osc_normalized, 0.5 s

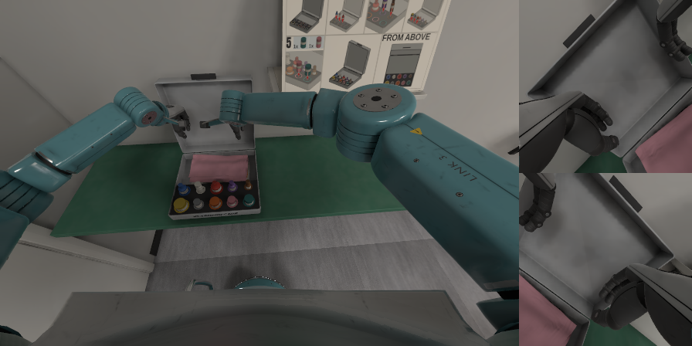R 622 72 183, 12 0 -99, 99 0 12, 25, tips 15 27 125, 21 67 125, 4 66 125. L 622 267 186, 13 0 -99, -99 0 -13, 20, tips 15 -29 124, 21 -64 125, 4 -64 125. Base. Camera 130 0 605, 59 0 -81, 0 -100 0

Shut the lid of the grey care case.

[0.001, -0.001, 0.246, 0.000, 0.000, 0.000, 0.48, 0.000, 0.000, 0.000, 0.000, 0.000, 0.000, 0.000, 0.000, 0.000, 0.003, 0.000, 0.241, 0.000, 0.000, 0.000, 0.59, 0.000, 0.000, 0.000, 0.000, 0.000, 0.000, 0.000, 0.000, 0.000, 0.000, 0.000, 0.000]
